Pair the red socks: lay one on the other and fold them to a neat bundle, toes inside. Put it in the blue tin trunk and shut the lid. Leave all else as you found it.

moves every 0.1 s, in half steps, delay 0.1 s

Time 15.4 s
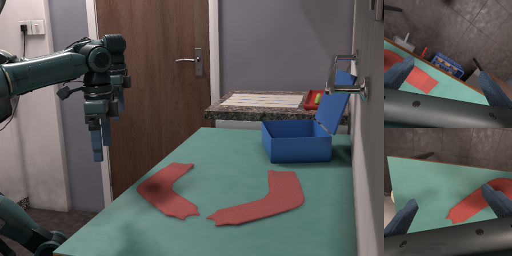C514 R444576495499600500497500600110e384531452 L439574585500600501497499600110e403529649

hold
B503501498
B510504494
B521507487
B531511480
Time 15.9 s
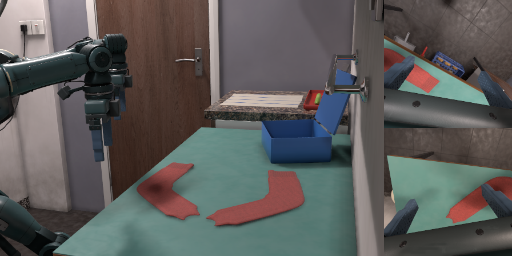C514 R446576494499600500498500600110e385531452 L442574584500600501498499600110e405529649

B541514474
B549516469
B556518465
B562520461
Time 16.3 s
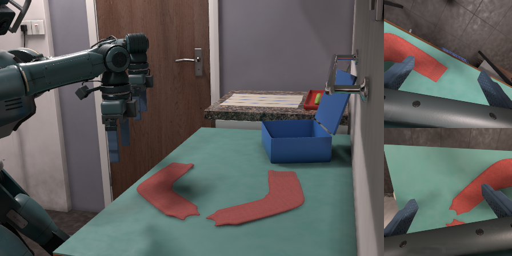C514 R457576491499600500506500600110e392531454 L460574581500600501506499600110e426529649

B565521459
B567521457
B566521458
B565521459
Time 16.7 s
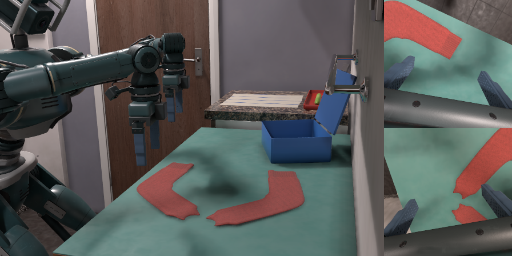C514 R474576484499600500518500598110e405531455 L488574573500600501517499598110e461529645

B561520461
B555517465
B548515469
B541513474
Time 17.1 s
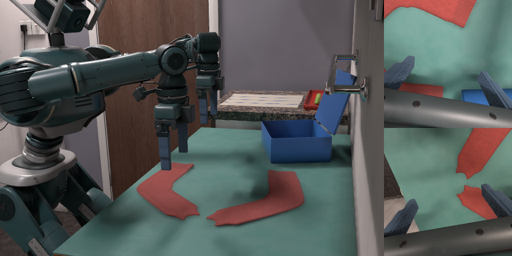C514 R489576476499600500528500596110e417531455 L512574563500600501528499596110e495529637

B531511480
B521508486
B510504493
hold
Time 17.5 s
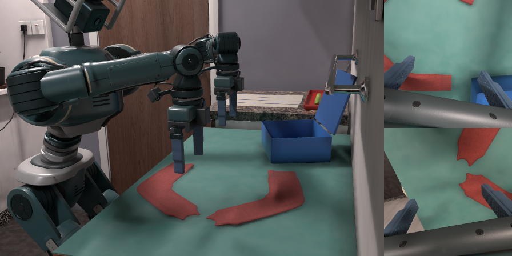C514 R496576472499600500533500594110e423531454 L524574557500600501533499594110e513529631

hold
hold
hold
R504504501500504500460 L509504499500498500460
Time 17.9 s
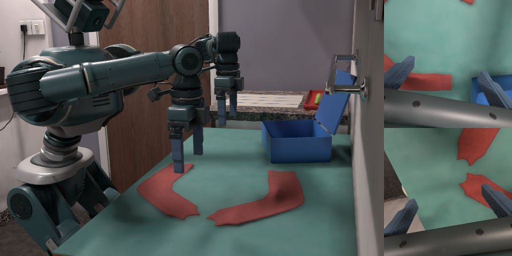C514 R495576472499600500533500594110e424531454 L523574557500600501533499594110e513529631

R509508505500510500460 L520510499500496500460
R517514513500520500460 L537518497500494500460
R523520517500530500460 L553526496500492500460
R528526521501538498460 L566532495498490499460
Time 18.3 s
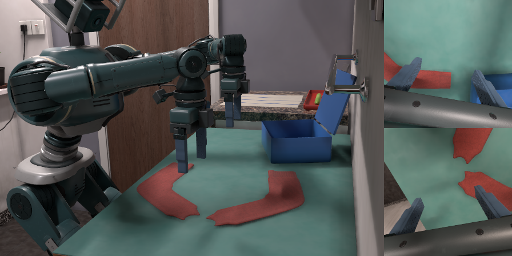C514 R498578473499600500543500590084e425531455 L529577557500600501530499595083e513530630

R532532523501542498460 L575538494498488499460
R534538523501542498463 L577542493496488499464
R534542523501542498500 L577546493495488496500
R534546523503542497500 L577550493495488496500
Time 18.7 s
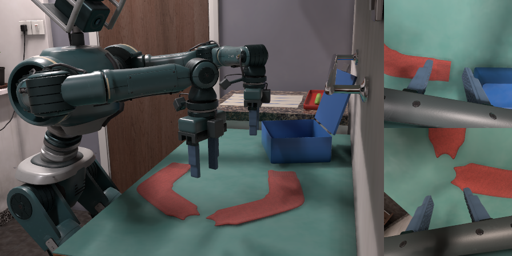C514 R504585478500600500567500574048e431533457 L544585556500600499522501597047e514534625

R532548523504540495500 L573550493495490496500
R529546519503536497500 L564546494495490496500
R523540517501530496500 L555540495496492494500
R517528511501522496500 L542528496496494494500
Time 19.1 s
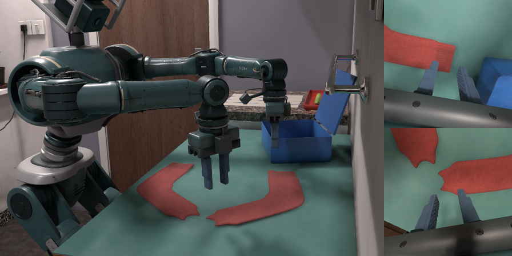C514 R510594482502600502583497555033e437536459 L557594555502600497516503599034e513540618

R510518508501514498500 L527518497497496497500
R505508504
L504502500
hold
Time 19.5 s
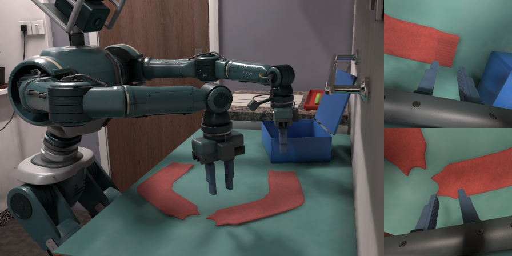C514 R513598484504600502589496545033e439538460 L563598554504600495513505599034e512542614

L500500500
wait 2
R501510498 L500510500
R500524496 L499522497
R496542494e497512497 L497542497501500503500
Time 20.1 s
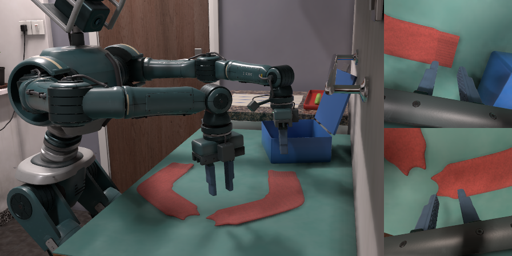C514 R513599484504600502589496545033e439538460 L563599554505600495513505599034e512543614

R495554492e494514498 L494554498
R495560492 L494558498
R496556492500502500500 L496556499499500502500
R498542495 L499540497
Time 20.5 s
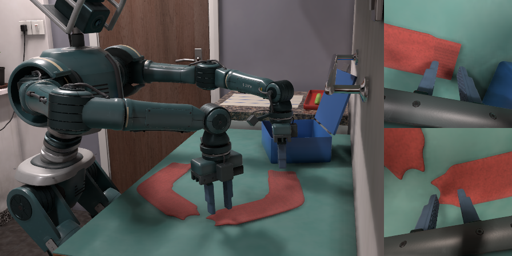C514 R512611482504600502589496545033e439542460 L562610554503600495513504599034e512548613

R497532497 L498532499
R500522500 L500520500
R500514500 L500512500
L500510500
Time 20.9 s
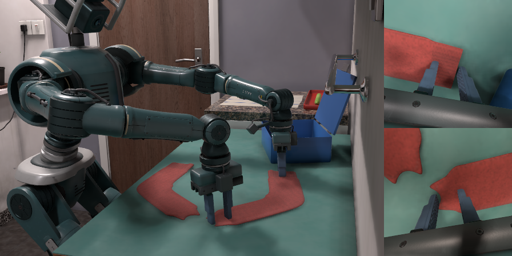C514 R511615482504600501589496544033e439545460 L562615553503600495513505599034e511552612

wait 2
R500514500502498501490 L499510497499502502490
R500510500504498500490 L499508497499502502490
R502510501505500498490 L498508493497502503490
R506508502506500496490 L497508490495500502490
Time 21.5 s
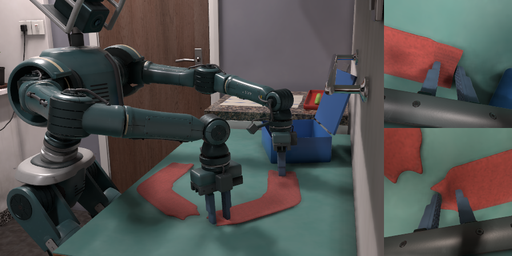C514 R511615481504600502589495545024e439545460 L562615554503600495513505599024e511552612

R507508503504500495490 L498508489493500502490
R507506505505500493493 L499506491493500502492
R507506505505500493494 L499506491493500502494
R507506503504498495500 L500508494496500500500
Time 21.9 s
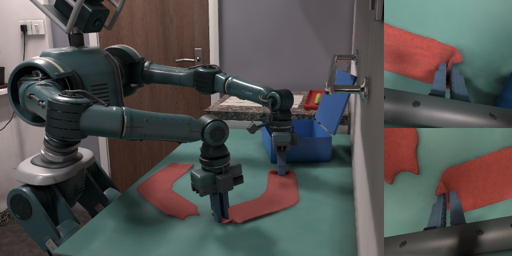C514 R512615482508600504589491544008e438545459 L561615552502600491514509599008e511552613

R507508505 L498508493
hold
hold
hold
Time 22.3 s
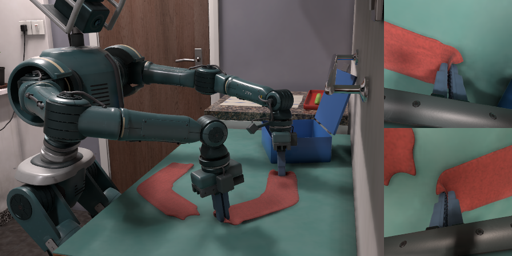C514 R513615482511599506589488545003e437546459 L561615551502599488514511598004e511552613

hold
R501494503499502502500 L497494497499496502500
R499478504499506504500 L491478496501492503500
R497450507497510507495 L486452497506484502500
R494428511496512509500 L478428496509476504500
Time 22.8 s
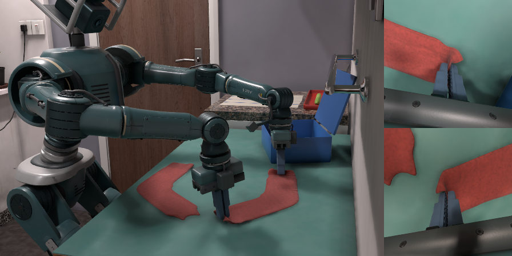C514 R513613483509599505590490542003e437545459 L560613551501599489510511599004e512551614

R493414512496516511500 L470414495511466504500
R489412513496522511500 L459412495511458504500
R482418515496526509500e500456504 L447420499509450504500
R474428518497530507500e495456502 L437430502507444505500
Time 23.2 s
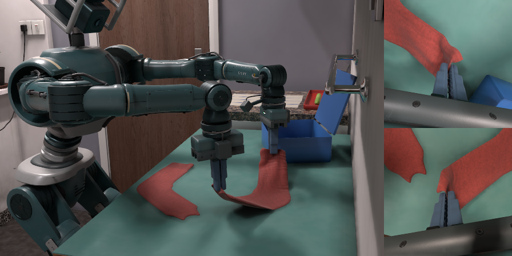C514 R512595485502600501595498530002e439537461 L553595550501600497484503599004e512542614

R466442517499534504500e483470494 L430442506505436504500
R462452516499536502500e478478492 L421450505501432503500
R462454516500536500500 L419452506499430502500
R461456518500536500500 L416456507501430503500
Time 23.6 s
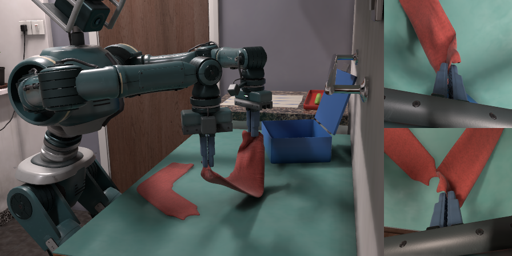C514 R504583489500600500600500506002e436530460 L538583550500600499442501581004e513534620

R460460517502536501500 L416460507501430503500
R456466515502536501500 L412464508501432503500
R450476513500534500500 L408474512499434502500
R446486514499534502500 L402484517499436502500
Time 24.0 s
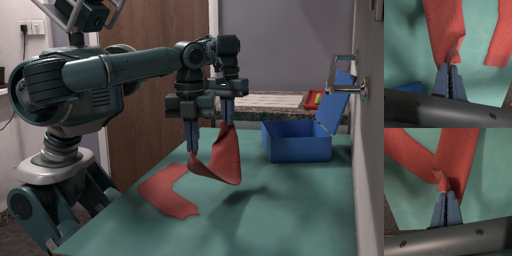C514 R496575492500600500598500481002e431527458 L520575552500600500411500545004e513529626

R440494512502532501500 L396496521501438503500
R439500509502532501500 L394502522501438503500
R437504508500530500500 L392504521501440503500e495476507
R436506510499530502500 L392504521499440502500
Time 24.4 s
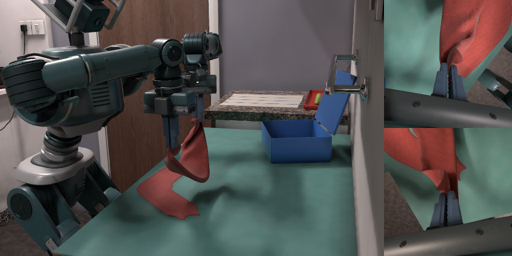C514 R485574495500600501592500462002e422527454 L502574556500600500400500508004e513526630

R436506510499532502500 L391504523499440502500
R437506508502532501500 L389506523501440503500
R439504509502530501500 L392506521501440503500
R440506507502530501500 L394508522501440503500
